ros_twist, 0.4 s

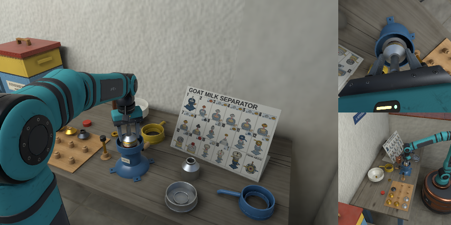R 561 141 152, 0 0 -100, -71 71 0, 57. Camera -104 -331 724, 79 35 -50, 41 -91 0

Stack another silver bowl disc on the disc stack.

twist: {linear: {x: 0.000, y: 0.000, z: -0.001}, angular: {x: 0.00, y: 0.00, z: 0.00}}
gripper: {position: 0.047}
